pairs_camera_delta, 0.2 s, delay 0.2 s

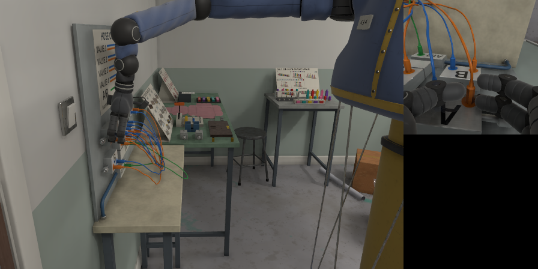R -289 17 1080, -19 91 37, 5 39 -92, 13, tips 0 -19 158, 15 17 160, -15 17 160. Base. Camera 606, 1 -95 -32

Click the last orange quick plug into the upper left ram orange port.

position x=+3 y=-8 z=-2 rotation rx=+0.0 ry=+0.1 rz=+0.0 grip=+2 thumb thumb_x=+0 thumb_y=-2 thumb_z=+0 index index_x=+0 index_y=+2 index_z=+0 middle middle_x=+0 middle_y=+3 middle_z=+0 | base forward=+0 left=+0 turn_left=+0.0
